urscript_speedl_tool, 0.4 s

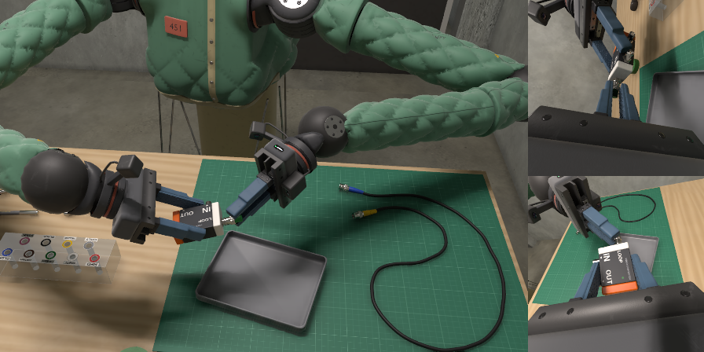R -106 581 523, 86 50 12, 13 0 -99, 49. L -41 578 532, -69 23 -69, 15 97 18, 12. Camera 725, 0 68 73, 100 0 0

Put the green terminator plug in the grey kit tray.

speedl(in_tool([0.000, 0.000, 0.000, 0.00, 0.00, 0.00]), a=5) # right
rq_move(164) # right
speedl(in_tool([-0.002, -0.005, 0.001, -0.45, 0.00, -0.60]), a=5) # left
rq_move(255) # left
